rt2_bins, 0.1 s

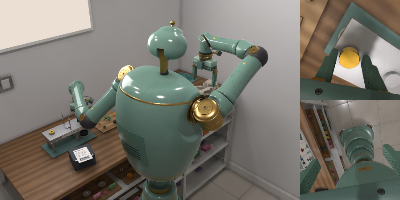R 347 26 445, 0 0 -100, 0 -100 0, 110. L -60 628 129, 1 0 -100, -94 -33 0, 42. Base. Camera -783 -835 1113, 58 66 -48, 74 -67 -3

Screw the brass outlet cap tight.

0 128 128 128 128 128 128 0 128 128 128 128 128 170 157 128 128 128
